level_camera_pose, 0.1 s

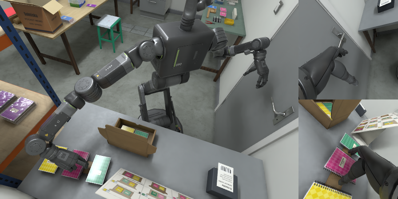R -309 827 220, 0 100 -6, 98 -1 -19, 96, tips 15 -12 123, 24 105 124, 7 106 126, -10 41 66, -21 39 60. L 710 643 700, 0 100 0, -37 0 93, 96, tips 15 12 123, 21 -106 124, 4 -106 125, -13 -107 122, -28 -104 102. Base. Camera 1689, 6 79 62, 100 -8 0
R423707305500600494598499481096t500500500i500500500m500500500r500500500l500500500 L677661425500600500463500593096t500500500i500500500m500500500r500500500l500500500 B500500500

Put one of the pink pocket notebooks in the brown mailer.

R423707305499600494598499481096
